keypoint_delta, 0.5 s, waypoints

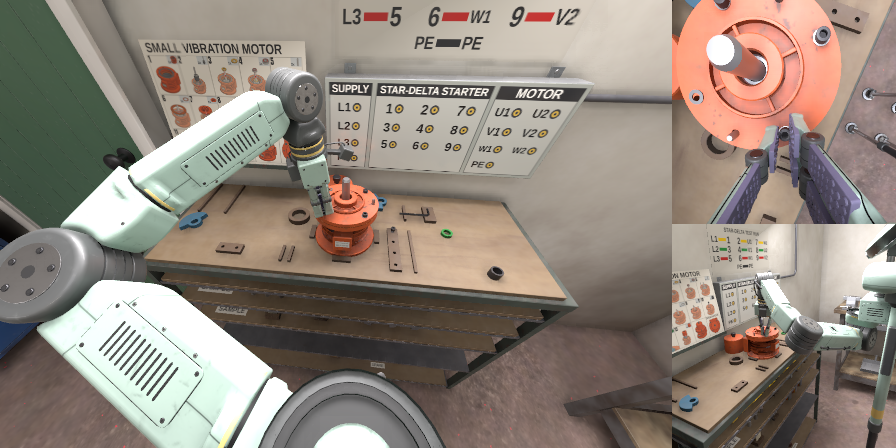R -33 335 417, 13 99 10, 23 7 -97, 10. Base. Head 9 43. Camera 495, 0 68 73, 100 0 0

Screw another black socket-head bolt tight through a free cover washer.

R501500498526497490475502514
